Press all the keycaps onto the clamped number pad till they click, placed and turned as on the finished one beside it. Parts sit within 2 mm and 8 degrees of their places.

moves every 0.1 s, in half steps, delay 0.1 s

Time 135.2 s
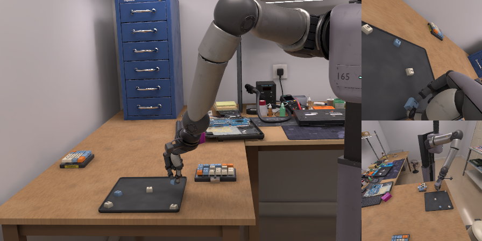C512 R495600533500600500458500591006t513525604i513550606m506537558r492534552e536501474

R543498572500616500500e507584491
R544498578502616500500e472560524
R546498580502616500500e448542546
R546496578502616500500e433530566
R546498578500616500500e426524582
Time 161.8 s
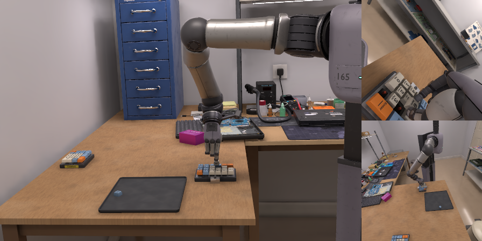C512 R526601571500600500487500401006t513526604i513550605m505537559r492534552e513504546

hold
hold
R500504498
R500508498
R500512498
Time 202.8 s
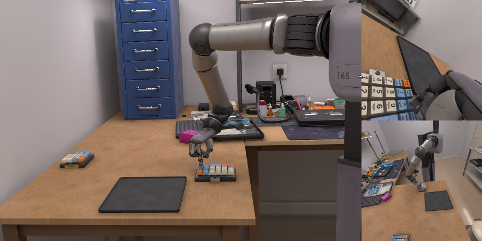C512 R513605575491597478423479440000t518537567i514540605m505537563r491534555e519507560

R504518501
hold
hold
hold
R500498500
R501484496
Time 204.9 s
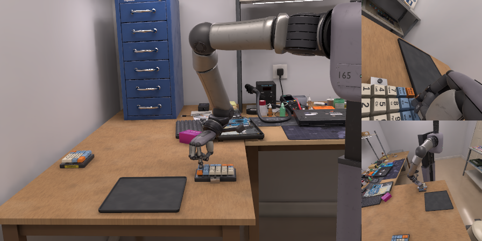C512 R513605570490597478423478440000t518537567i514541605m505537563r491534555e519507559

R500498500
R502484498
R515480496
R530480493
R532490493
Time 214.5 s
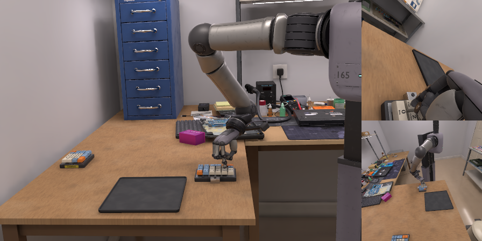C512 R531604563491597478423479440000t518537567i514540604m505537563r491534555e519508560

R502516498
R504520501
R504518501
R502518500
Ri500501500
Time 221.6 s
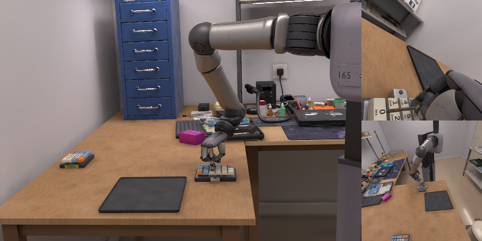C512 R522605565490597478423479439000t518537567i514542605m505537563r491534555e518507559

R470482497
R472492498
R482500499
R492504499
R498506500
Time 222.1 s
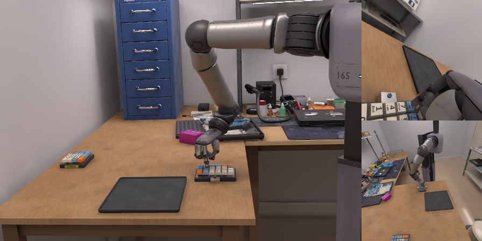C512 R517603565491597478423479439000t518537567i515541605m505537563r491534555e516505555

R500508498
R502510498
R502516500
R504520501
R504518501
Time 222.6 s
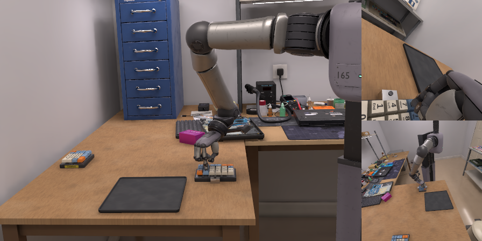C512 R517605565491597478423479439000t518537567i515540605m505537563r491534555e517506556

hold
Ri500498499
hold
hold
R500500500
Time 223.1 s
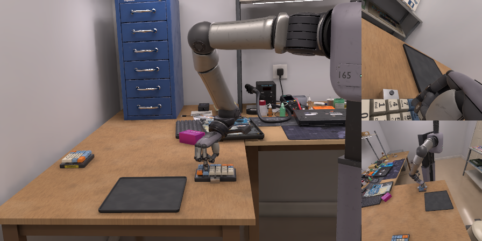C512 R517605565490597477424478439000t518537567i514542605m505537563r491534555e518507557

R498484500i500497499
R482480501
R468482499i500499500
R472492498
R482500497i500501500
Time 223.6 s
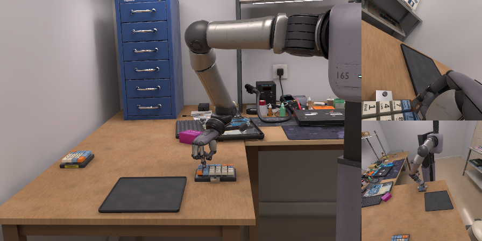C512 R514603565491597478423479439000t518537567i515539604m505537563r491534555e516505554

R494504499
R498506500
R502508498
R502510498i500501500
R502516500
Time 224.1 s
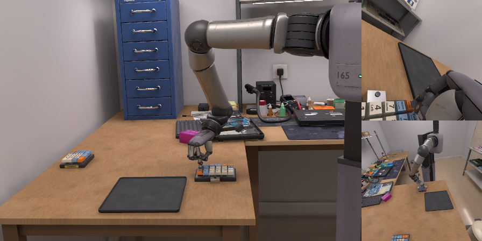C512 R512604565491597478423479439000t518537567i515538604m505537563r491534555e516506555

R502520500i500501500
R504516501i500501500
R502514500
hold
Ri499502501
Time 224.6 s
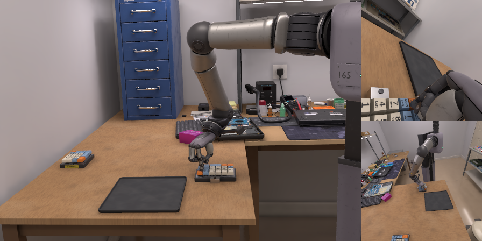C512 R513605565490597478424478439000t518536568i515537603m505537563r491534555e517507556

hold
R500512500i499503501
R500496500i499504501
R498482500i499504501
R498478498i499505501
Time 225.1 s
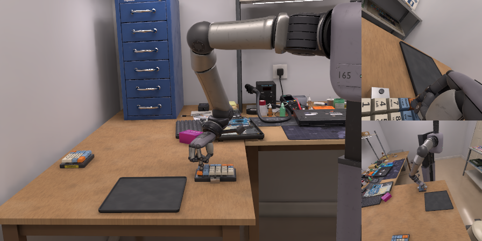C512 R513605566491597478423479439000t518537568i515538604m505537563r491534555e517506556

Ri499503501
Ri500502501
hold
Ri500499500
Ri500499500
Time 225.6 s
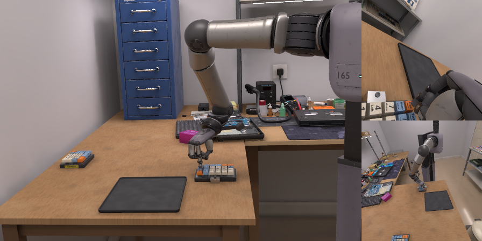C512 R513603566491597478423479439000t518537567i515541605m505537563r491534555e516505554

R498500498
R496500497
R496502497
R498504498
R500506498
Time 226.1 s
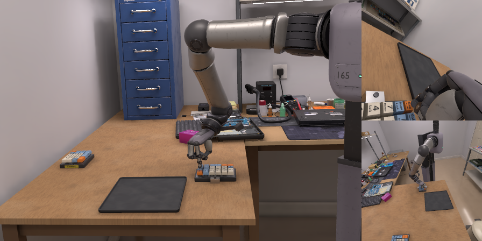C512 R512603565491597478423479439000t518537567i515539604m505537563r491534555e516505554

R502506498
R502506498
R502508498
R502516500
R502520500
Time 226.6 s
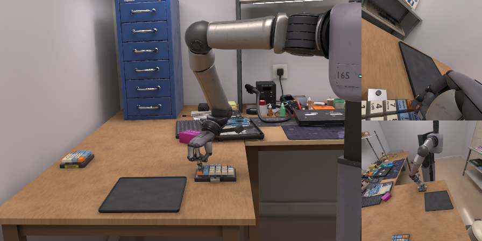C512 R512605565491597478423479439000t518537567i515539604m505537563r491534555e516506555

R504518501
Ri500502501
hold
hold
hold
R500496498
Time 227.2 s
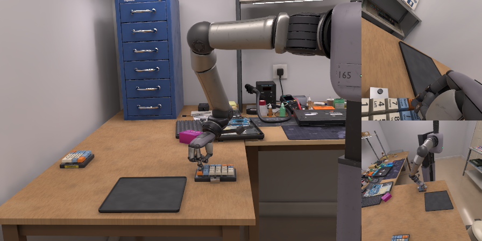C512 R512605566490597478424478439000t518537567i515541605m505537563r491534555e517507556

R502478500
R507464507i500499500
R520456517
R539446535
R551438549
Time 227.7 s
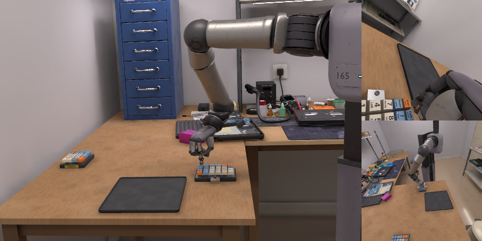C512 R514600568491597478423479439000t518537567i515540605m505537563r491534555e516505553

R558432558
R558432556
R548444544
R532460529
R516478517
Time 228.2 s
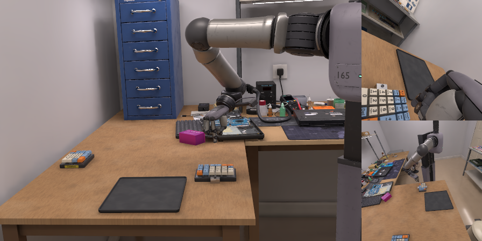C512 R526586579491597478423479439000t518537567i515540605m505537563r491534555e517504555

hold
hold
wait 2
Rt500500502i499503501
Rt499498515i499515503m499501509r500499504
Rt497484532i500532503m499508526r500501521
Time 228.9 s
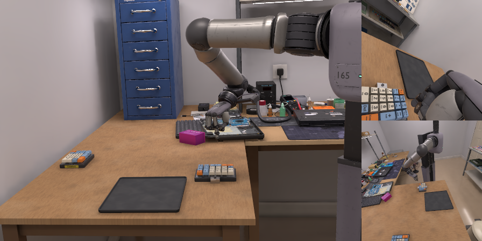C512 R527584581491597478423479439000t518537568i514540605m505537563r491534555e517504556

Rt496465533i503541499m498532539r498523542
Rt496457520i503532498m499550531r498546540
Ri502523496m499537515r497553522
Rt499483499i502512497m500523502r500534505
Rm500510499r500516499
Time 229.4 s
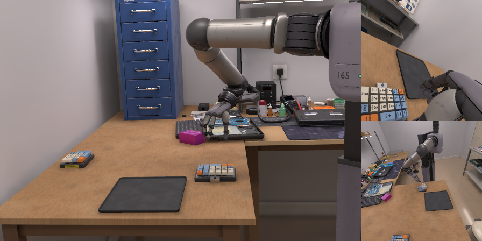C512 R527584581491597478423479439073t513496605i516583606m503580606r489574603e517504556

Rr501506499
hold
Rm500501500
hold
hold
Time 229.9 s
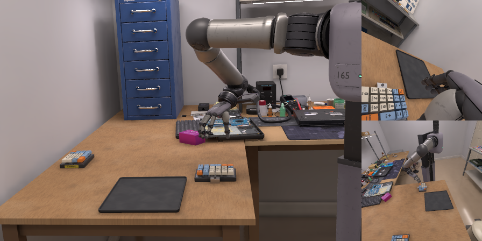C512 R527584581491597478423479439081t513490603i518589604m503589605r490590602e517504556

hold
hold
hold
hold
hold
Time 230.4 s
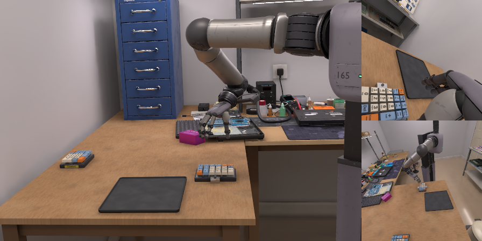C512 R527584581491597478423479439081t513490603i518589604m503590605r490590602e517504556

done
